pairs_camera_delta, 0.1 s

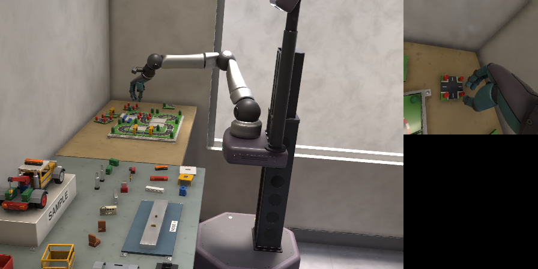R -331 -185 2113, -7 94 34, -73 -28 63, 19, tips 15 30 125, 23 63 125, 7 64 125, -10 40 66, -21 39 59. Base. Camera 623, 6 -94 -34

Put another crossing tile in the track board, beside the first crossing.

position x=-1 y=+7 z=+3 rotation rx=+0.0 ry=-0.5 rz=-0.2 grip=+1 thumb thumb_x=+0 thumb_y=+0 thumb_z=+0 index index_x=+0 index_y=+0 index_z=+0 middle middle_x=+0 middle_y=+0 middle_z=+0 ring ring_x=+0 ring_y=+0 ring_z=+0 little little_x=+1 little_y=+0 little_z=-1 | base forward=+0 left=+0 turn_left=+0.0
